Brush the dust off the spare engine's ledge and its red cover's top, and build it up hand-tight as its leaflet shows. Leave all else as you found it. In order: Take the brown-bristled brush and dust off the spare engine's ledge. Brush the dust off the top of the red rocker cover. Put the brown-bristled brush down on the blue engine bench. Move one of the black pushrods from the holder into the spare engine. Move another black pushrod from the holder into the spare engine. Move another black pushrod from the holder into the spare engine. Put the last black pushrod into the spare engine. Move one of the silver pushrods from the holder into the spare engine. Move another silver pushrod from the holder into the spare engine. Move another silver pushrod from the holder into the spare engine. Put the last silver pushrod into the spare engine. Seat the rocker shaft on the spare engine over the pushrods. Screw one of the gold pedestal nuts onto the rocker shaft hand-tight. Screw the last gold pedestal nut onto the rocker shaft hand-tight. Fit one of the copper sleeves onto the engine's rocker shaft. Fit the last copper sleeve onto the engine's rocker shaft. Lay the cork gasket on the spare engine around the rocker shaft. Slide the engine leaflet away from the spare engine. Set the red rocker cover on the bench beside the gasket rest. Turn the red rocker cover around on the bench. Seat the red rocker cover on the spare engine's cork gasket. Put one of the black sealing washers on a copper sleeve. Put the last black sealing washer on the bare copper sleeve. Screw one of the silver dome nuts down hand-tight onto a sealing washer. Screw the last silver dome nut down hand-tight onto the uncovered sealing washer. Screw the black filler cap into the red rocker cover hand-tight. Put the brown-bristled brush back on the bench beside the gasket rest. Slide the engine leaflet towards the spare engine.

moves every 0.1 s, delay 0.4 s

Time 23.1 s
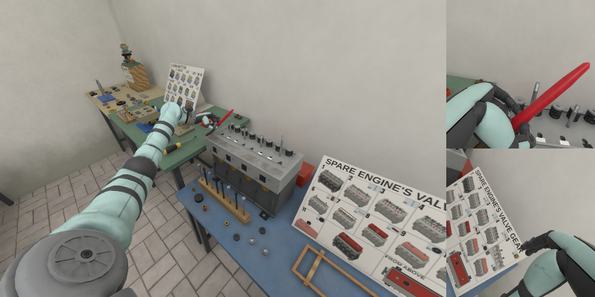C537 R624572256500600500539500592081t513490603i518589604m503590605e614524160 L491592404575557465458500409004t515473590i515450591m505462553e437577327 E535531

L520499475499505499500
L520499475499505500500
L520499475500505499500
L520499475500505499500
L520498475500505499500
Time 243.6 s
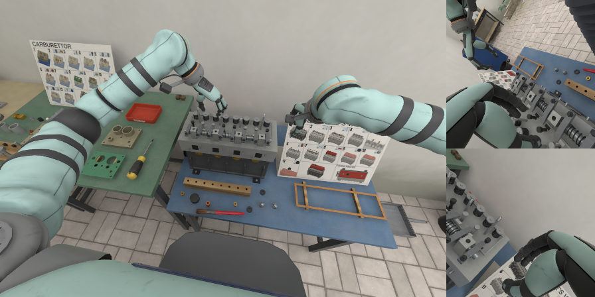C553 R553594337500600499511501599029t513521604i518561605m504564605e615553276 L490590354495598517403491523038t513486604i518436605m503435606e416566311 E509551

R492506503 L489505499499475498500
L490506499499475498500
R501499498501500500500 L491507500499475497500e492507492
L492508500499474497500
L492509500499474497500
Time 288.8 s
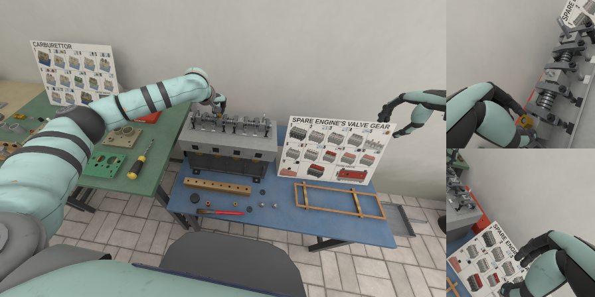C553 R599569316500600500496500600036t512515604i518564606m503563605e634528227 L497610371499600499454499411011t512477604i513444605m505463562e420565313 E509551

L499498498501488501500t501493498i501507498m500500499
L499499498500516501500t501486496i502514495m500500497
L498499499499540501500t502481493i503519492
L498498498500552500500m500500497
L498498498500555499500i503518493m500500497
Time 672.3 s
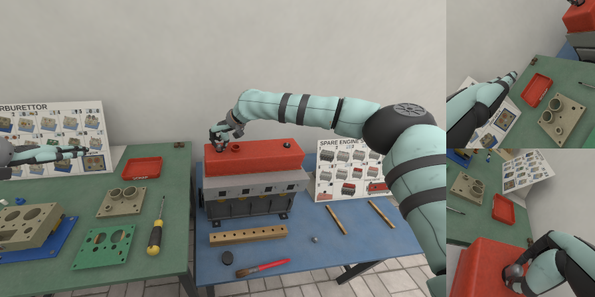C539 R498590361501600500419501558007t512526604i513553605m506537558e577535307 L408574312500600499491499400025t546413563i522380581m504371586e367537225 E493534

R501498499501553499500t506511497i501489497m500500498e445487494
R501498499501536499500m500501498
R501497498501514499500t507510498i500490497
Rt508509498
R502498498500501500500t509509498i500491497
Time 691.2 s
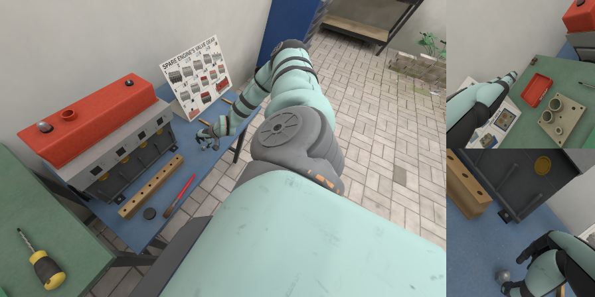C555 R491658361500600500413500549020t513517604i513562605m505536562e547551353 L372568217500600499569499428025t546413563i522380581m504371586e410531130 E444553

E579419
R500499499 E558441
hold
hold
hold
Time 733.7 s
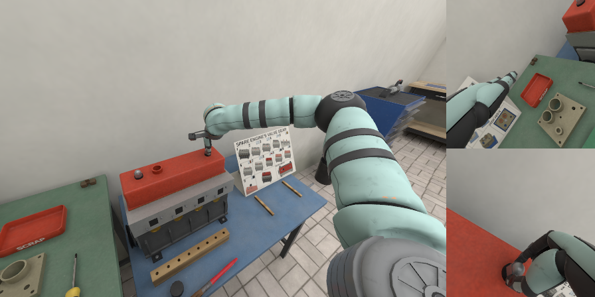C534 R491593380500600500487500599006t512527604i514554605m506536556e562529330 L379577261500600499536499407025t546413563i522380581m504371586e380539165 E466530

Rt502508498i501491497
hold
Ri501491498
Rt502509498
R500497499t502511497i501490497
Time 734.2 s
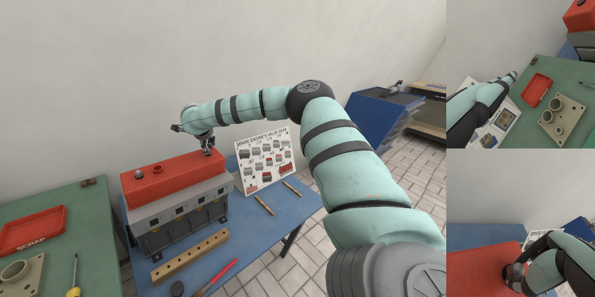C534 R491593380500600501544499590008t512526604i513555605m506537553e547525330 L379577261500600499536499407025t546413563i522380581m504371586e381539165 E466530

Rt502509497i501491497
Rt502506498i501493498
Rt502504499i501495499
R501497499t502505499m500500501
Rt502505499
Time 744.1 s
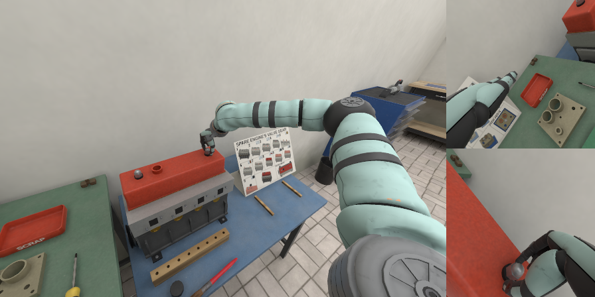C534 R491593380502600500429501571016t512519604i513559605m506536562e570533329 L379577261500600499536499407025t546413563i522380581m504371586e380539166 E466530

R500498499499499501500t500506499i501493498m500500499
R501498498500527499500t501513496i502487495m500500497e513487495
R502499498500546499500t501516495i502484494
R502498498500551501500t502516494i502484494m500500497
R501498498500552501500t503516495i503483494m500500497e499473495
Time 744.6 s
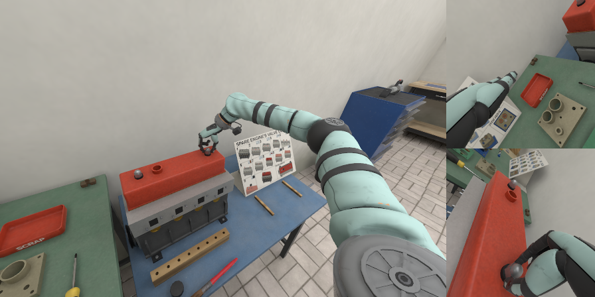C534 R491592380500600501400500496011t513523604i513556606m506536562e566546332 L379577261500600499536499407025t546413563i522380581m504371586e381539165 E466530

R500498498501553501500
R500497498501554501500m500500497
R500497499501555501500
R499498499501555500500
R499498499501554500500m500500498e451489504
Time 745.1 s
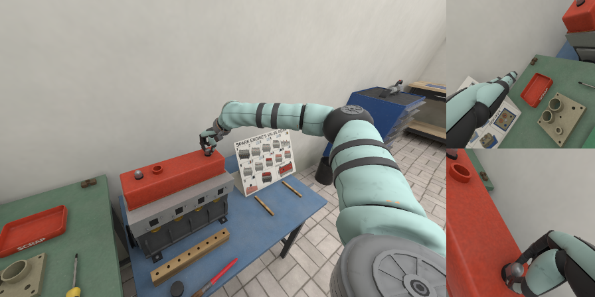C534 R491593380501600499426501567007t512526603i513554605m506537559e571535329 L379577261500600499536499407025t546413563i522380581m504371586e381539166 E466530

R499497499501549499500
R499497499501529499500
R500497499501510499500m500501498
hold
hold
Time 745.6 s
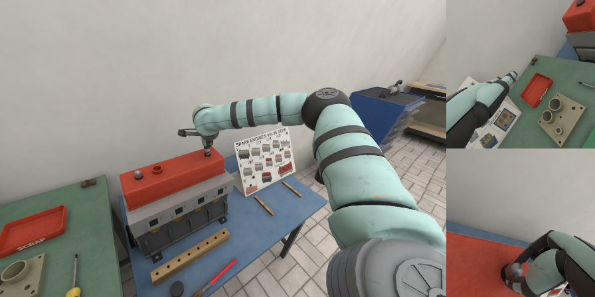C534 R491593380499600499520501598007t512526604i514554605m506537555e554528331 L379577261500600499536499407025t546413563i522380581m504371586e380539166 E466530

Rt503511496i501488496
Rt500503499i500497499
Rt500499500i500501500m500500501
Rt500499500i500501500
R501498499t500498500i500502500
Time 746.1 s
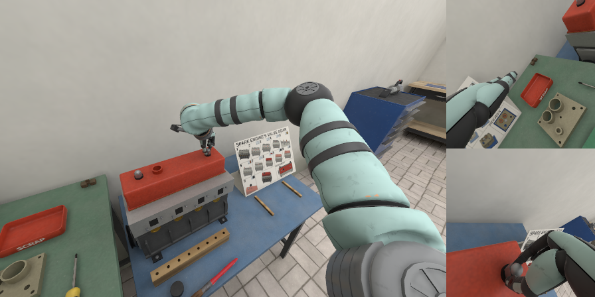C534 R491593380500600500544500590008t512525604i514554605m506538553e547526330 L379577261500600499536499407025t546413563i522380581m504371586e381539165 E466530

Rt500498500i500502500
hold
Rt500498500
R501499500500495500500t501498500m500499504
R501499500500475500500t501498500i499501500m500500505
R502499499500455500500m500500505
R503499499500447500500i499501500m499500505
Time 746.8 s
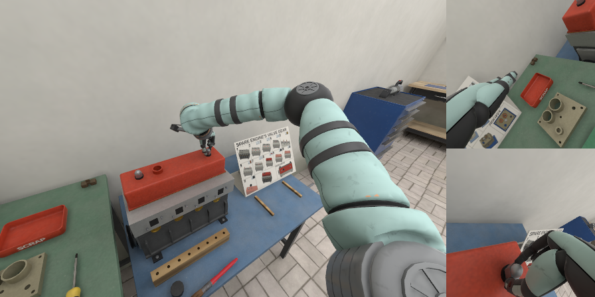C534 R491593380500600500544499590013t511522604i514557605m506538554e547526331 L379577261500600499536499407025t546413563i522380581m504371586e381539166 E466530

R503498500500446501500t501499500e538511496
R502498500499445501500
R501498499499445500500
R500498500500447501500m500500501e515526502
R501498501500449501500t500501500i500498500
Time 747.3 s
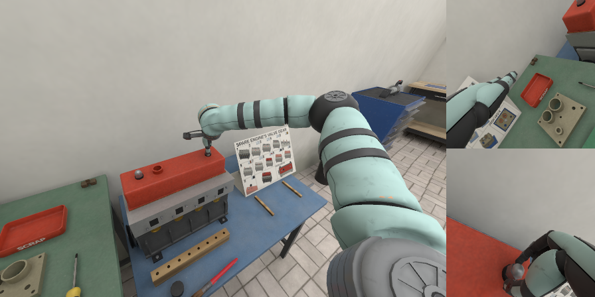C534 R491593380501600500478500598015t512521604i513558605m505537560e561530330 L379577261500600499536499407025t546413563i522380581m504371586e381539165 E466530

R502499501500448501500t500504500i500496500
R501498500499449502500
R500498498499468502500i500496500
R500499498500493501500t500498501i500499500
R501499499500522500500t500505499i501493498m500500499
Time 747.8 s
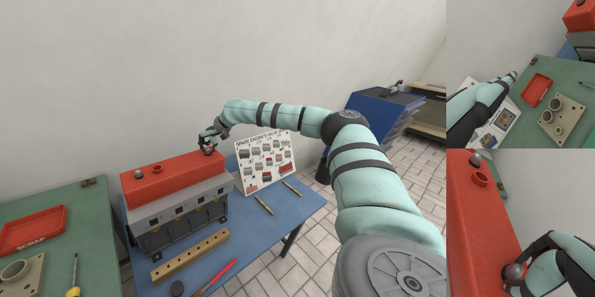C534 R491592380502600501406502533015t513520604i513558605m505537562e571540330 L379577261500600499536499407025t546413563i522380581m504371586e381539166 E466530

R502499499500544499500t501513496i502486495m500500497e519478492
R502498498500552500500t502519494i503481493
R501497497501552501500m500500497
R500497497501551501500i503482494m500500497
R499497498501552501500
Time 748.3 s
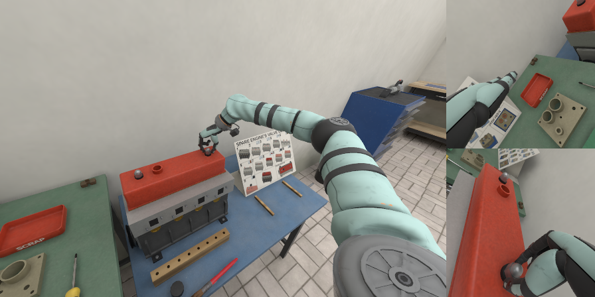C534 R491593380501600500402501519010t513523604i513555605m505537562e568545331 L379577261500600499536499407025t546413563i522380581m504371586e381539165 E466530

R500497499501553501500t504515495m500500497
R500497499501554501500i501482493e462486505
R500497499501555500500
R500497499501553499500t506516494m500500498
R500497499501536499500
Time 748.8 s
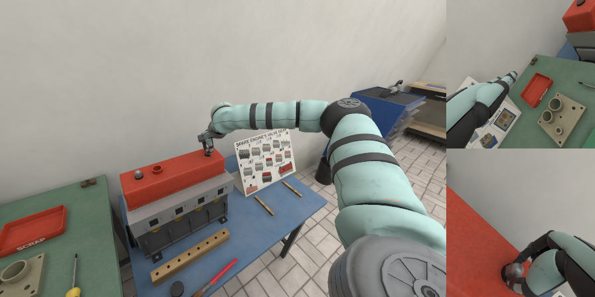C534 R491593380501600499463501593007t511526603i516553605m505537557e568533329 L379577261500600499536499407025t546413563i522380581m504371586e381539165 E466530

R500497499502514499500i501484494m500501498
R501497499501503500500
hold
Rt505511497i500488496
Rt502505499i500495499
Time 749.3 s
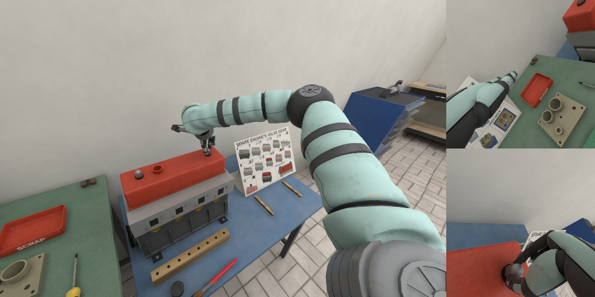C534 R491593380500600500543500590007t511526603i515553605m505537554e549528331 L379577261500600499536499407025t546413563i522380581m504371586e381539165 E466530

Rt499500500i501500500
Rt499499500i501501500
Rt499499500i501501500
Rt499498500i500502500
hold
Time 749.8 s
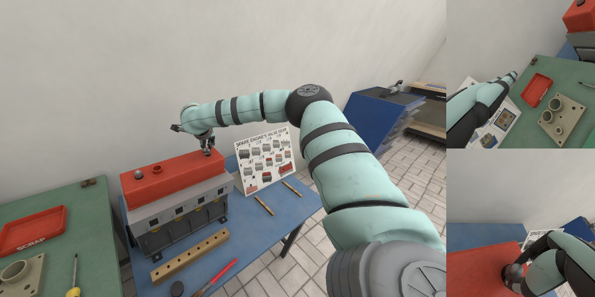C534 R491593380500600500544500590009t513525604i514554605m505538553e547528331 L379577261500600499536499407025t546413563i522380581m504371586e381539165 E466530

hold
R501499499500499500500t501498500m500499503
R501499499500482500500t501498500i499501500m500500505
R501499500500459500500i498502500m500500505
R502498500500448500500i499501500m500500505
R503498499500446500500m500499504e540509495
R502499499499446501500
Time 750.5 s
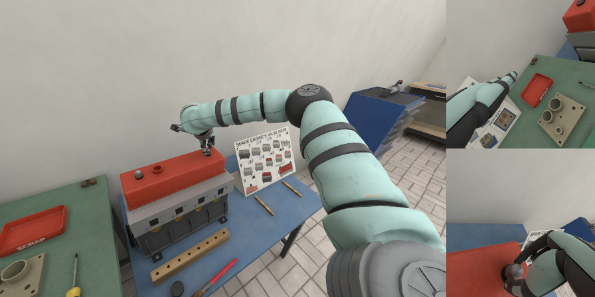C534 R491593380500600500540499592013t512522604i515557605m505537554e548528331 L379577261500600499536499407025t546413563i522380581m504371586e381539165 E466530

R501499499499445501500t500499501i499500500m500500502
R501498500500446501500
R501498501500448501500i500499500m500500501
R501498501500448501500t501505500i500495500m500500501
R500498500500447501500t501506499i500495499
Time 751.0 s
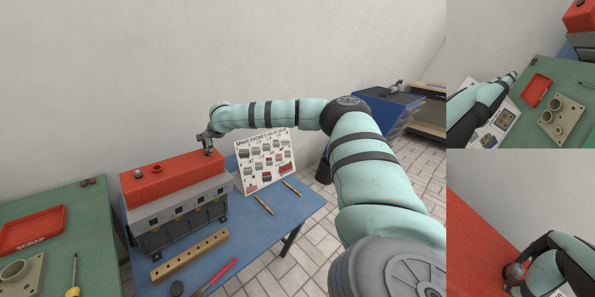C534 R491593380502600499446501584015t512520604i513558605m505536561e567532329 L379577261500600499536499407025t546413563i522380581m504371586e380539165 E466530

R500498499500462502500t501502500i500499500
R500499498499485502500t500503499i500497499
R501498498499513500500t501509497i502490497m500500498
R501498499500539499500t501517494i502482494m500500497
R501498498501550500500t502519493i503481493e515472491 Le499501502
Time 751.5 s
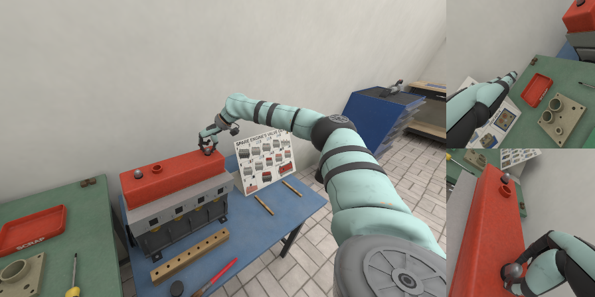C534 R491592380501600501400501502010t513524604i513555605m505536562e567544331 L379577261500600499536499407025t546413563i522380581m504371586e381539165 E466530

R501498498501552501500t502517494m500500497
R501498498500552501500m500500497
R500498498500553501500
R500497499501554501500t504516495m500500497
R500497499501555500500
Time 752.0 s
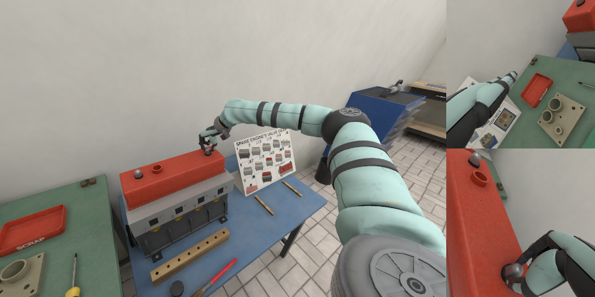C534 R491593380502600500414501551006t512527603i513553605m505537560e571539330 L379577261500600499536499407025t546413563i522380581m504371586e381539165 E466530

R500497499501555500500t504516495i502483494m500500498
R500497499501554499500t504514496i501485495m500500498e449488502
R500497499501540499500t504513496i501486496
R500497499502518499500t505512496i501488496m500501498
Rt506511497i502490497
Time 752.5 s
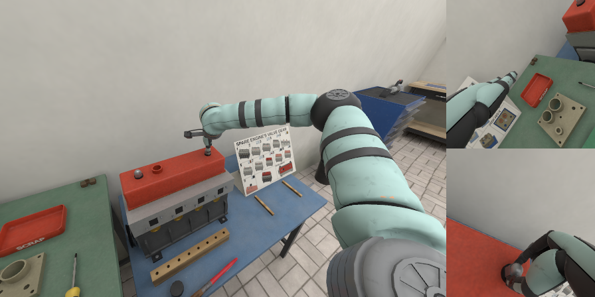C534 R491593380499600499499501600006t511526604i514553605m505537555e562529330 L379577261500600499536499407025t546413563i522380581m504371586e381539165 E466530

Rt507508498i501492497
Rt506506499i500495498
Rt503503499i500497499
R501498499t499501499i500500501
Rt498500499i500501500
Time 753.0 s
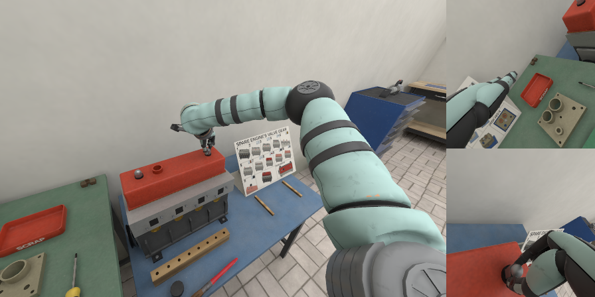C534 R491593380500600501544499590007t510526604i513553605m505538553e547526330 L379577261500600499536499407025t546413563i522380581m504371586e381539165 E466530

Rt499499500i500501500
Rt499498500i500502499
Rt500497500i500503500
Rt500497500
Rt501497500m500499503
R501499499499486500500t502498501i500501500m500499506
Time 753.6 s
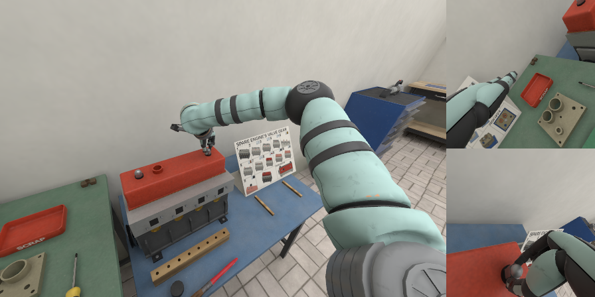C534 R491592380500600501544499590010t510524604i513555605m505538553e547526330 L379577261500600499536499407025t546413563i522380581m504371586e381539165 E466530

R501499499499463500500t502499501i500501500m500498506
R502498499500450500500t502499501m500500505
R503498499500446500500m500500504
R502499500500445501500t501500500m500501503
R501499500500446501500m500500502
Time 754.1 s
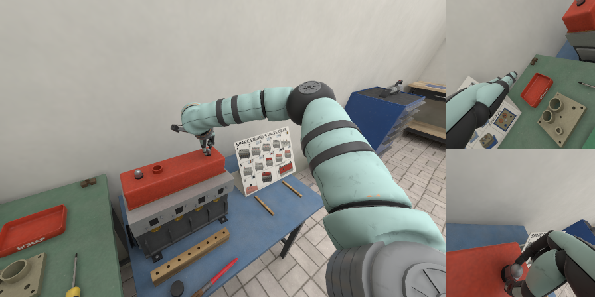C534 R491593380500600500536500593015t510520604i513558605m505537555e550526330 L379577261500600499536499407025t546413563i522380581m504371586e381539165 E466530

R501498500500447501500
R501498501500449501500m500500501
R501498500500450501500t500505500i499496500
R500498499499448501500
R500498499499456501500i500495500
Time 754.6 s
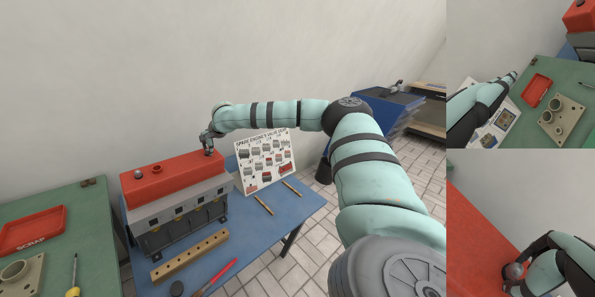C534 R491593380502600500441501580016t512519605i513559605m505536562e569533329 L379577261500600499536499407025t546413563i522380581m504371586e380539165 E466530

R500498499500477502500t500503499i501496499
R500498499500505501500t501509497i502490497m500500498
R501498499500533499500t502516494i503484494m500500497
R502498498500548499500t502517494i502484494
R502498498500552501500t504518494i502482494m500500497
